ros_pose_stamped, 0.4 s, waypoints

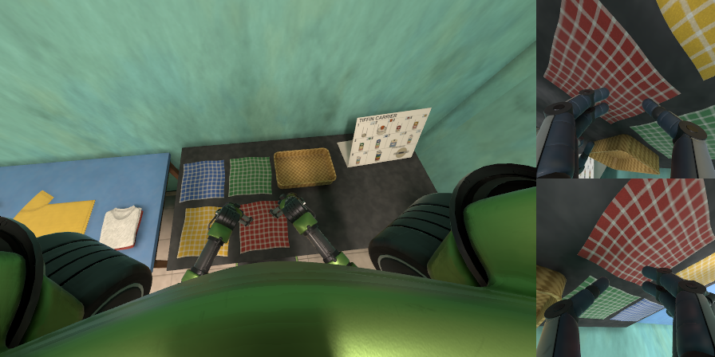R 340 -76 106, 12 41 -90, -77 62 18, 44, tips 0 -31 145, 12 31 147, -12 30 146. L 320 85 80, 3 -38 -93, 77 60 -22, 45, tips 0 32 145, 12 -30 146, -12 -30 146. Base. Camera 92 -7 962, 43 -5 -90, -11 -99 0
right_pose: {position: {x: 0.3404, y: -0.0761, z: 0.1055}, orientation: {x: -0.405, y: 0.888, z: 0.165, w: 0.145}}
right_gripper: {position: 0.0445}
right_thumb: {thumb_x: 0.0000, thumb_y: -0.0314, thumb_z: 0.1452}
right_index: {index_x: 0.0115, index_y: 0.0305, index_z: 0.1468}
right_middle: {middle_x: -0.0115, middle_y: 0.0299, middle_z: 0.1463}
left_pose: {position: {x: 0.3203, y: 0.0847, z: 0.0800}, orientation: {x: 0.416, y: 0.889, z: -0.168, w: 0.094}}
left_gripper: {position: 0.0449}
left_thumb: {thumb_x: 0.0000, thumb_y: 0.0316, thumb_z: 0.1454}
left_index: {index_x: 0.0115, index_y: -0.0304, index_z: 0.1462}
left_middle: {middle_x: -0.0115, middle_y: -0.0304, middle_z: 0.1462}
base: {forward: 0.0000, left: 0.0000, turn_left: 0.000}

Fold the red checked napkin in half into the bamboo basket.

right_pose: {position: {x: 0.3037, y: -0.0854, z: 0.0717}, orientation: {x: -0.594, y: 0.799, z: 0.072, w: 0.060}}
right_thumb: {thumb_x: 0.0000, thumb_y: -0.0317, thumb_z: 0.1448}
right_index: {index_x: 0.0115, index_y: 0.0303, index_z: 0.1471}
right_middle: {middle_x: -0.0115, middle_y: 0.0300, middle_z: 0.1462}
left_pose: {position: {x: 0.2949, y: 0.0897, z: 0.0611}, orientation: {x: 0.595, y: 0.799, z: -0.074, w: 0.040}}
left_gripper: {position: 0.0446}
left_thumb: {thumb_x: 0.0000, thumb_y: 0.0312, thumb_z: 0.1459}
left_index: {index_x: 0.0115, index_y: -0.0305, index_z: 0.1462}
left_middle: {middle_x: -0.0115, middle_y: -0.0305, middle_z: 0.1462}
base: {forward: -0.0001, left: -0.0001, turn_left: 0.000}
